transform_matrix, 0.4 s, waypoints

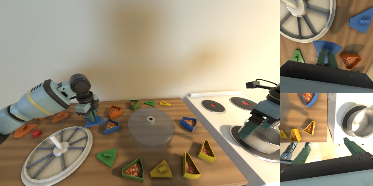R 449 -351 198, 1 -1 -100, 45 -89 1, 110. L 494 317 97, 1 0 -100, 100 4 1, 11. Base. Camera 181 14 478, 84 13 -53, 15 -99 0
right matrix: 0.892 0.452 0.006 0.449 0.452 -0.892 -0.011 -0.351 0.001 0.012 -1.000 0.198; gripper: 0.110
left matrix: -0.044 0.999 0.006 0.494 0.999 0.044 0.002 0.317 0.002 0.006 -1.000 0.097; gripper: 0.011
base: 0.000 0.000 0.000

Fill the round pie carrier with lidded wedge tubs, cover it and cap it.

right matrix: 0.892 0.452 0.005 0.449 0.452 -0.892 -0.010 -0.351 0.000 0.011 -1.000 0.197
left matrix: -0.160 0.987 0.005 0.502 0.987 0.160 -0.004 0.292 -0.004 0.005 -1.000 0.097; gripper: 0.000
